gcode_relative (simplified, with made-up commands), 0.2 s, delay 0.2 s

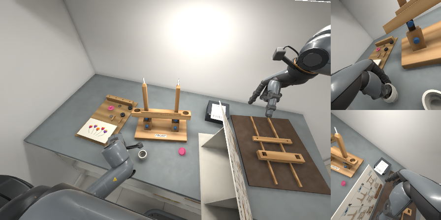R 522 -191 336, -46 8 -88, 89 6 -46, 70, tips 17 -13 122, 29 103 124, 6 44 75, -13 40 67. L 368 318 34, 5 4 -100, -70 -71 -6, 0, tips 17 -39 123, 24 -54 125, 6 -54 124, -14 -43 57. Base. Head 17 49. Camera 124 22 685, 63 19 -75, 29 -96 0

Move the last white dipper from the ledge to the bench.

T1 G91 G1 X0.0 Y0.0 Z0.0 A0.0 B0.0 C0.0 S70.1
T2 G91 G1 X0.0 Y0.0 Z0.0 A0.0 B0.0 C0.0 S5.1
T2 M100 (thumb) -0.1 3.2 0.1
T2 M100 (index) 0.1 -2.2 0.1
T2 M100 (middle) 0.0 -2.9 0.1
